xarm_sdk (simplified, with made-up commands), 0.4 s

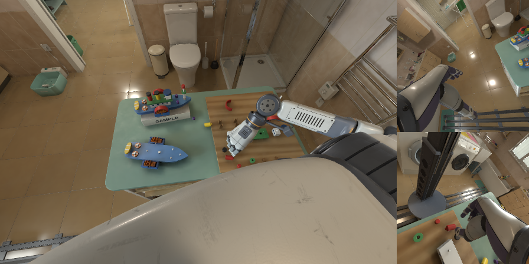R 275 -272 127, 1 0 -100, -32 95 0, 16, tips 15 25 125, 15 68 125, 7 43 75, -10 40 66, -22 39 60. L 337 506 532, 0 0 -100, -100 0 0, 96, tips 15 12 123, 21 -106 124, 4 -106 125, -13 -107 122, -28 -104 102. Base. Head -23 60. Camera 111 -26 707, 46 -19 -87, -39 -92 0
right.set_servo_cartesian([274.5, -272.3, 126.6, -179.7, 0.3, -161.1])
right.set_gripper_position(143)
right.move_thumb(15.0, 24.7, 124.6)
right.move_index(15.4, 68.2, 125.3)
right.move_middle(6.5, 43.4, 74.7)
right.move_ring(-9.8, 40.1, 66.1)
right.move_little(-21.6, 39.5, 59.5)
left.set_servo_cartesian([337.5, 505.6, 531.7, -179.9, -0.1, -90.0])
left.set_gripper_position(850)
left.move_thumb(15.0, 12.0, 123.1)
left.move_index(21.1, -105.7, 124.2)
left.move_middle(3.9, -106.2, 125.3)
left.move_ring(-12.6, -106.9, 121.5)
left.move_little(-28.2, -104.4, 102.2)
base.move(0.0, 0.0, 0.0)
head.move(-23.0, 60.1)

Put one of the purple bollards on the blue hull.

right.set_servo_cartesian([222.4, -355.5, 115.1, -179.9, -0.1, -154.1])
right.move_thumb(14.9, 24.8, 124.6)
right.move_index(15.3, 68.4, 125.3)
right.move_ring(-9.8, 40.1, 65.7)
right.move_little(-21.4, 39.5, 59.6)
left.set_servo_cartesian([337.7, 505.8, 531.6, -180.0, 0.0, -90.0])
base.move(0.0, 0.1, 0.0)
head.move(-22.9, 60.0)
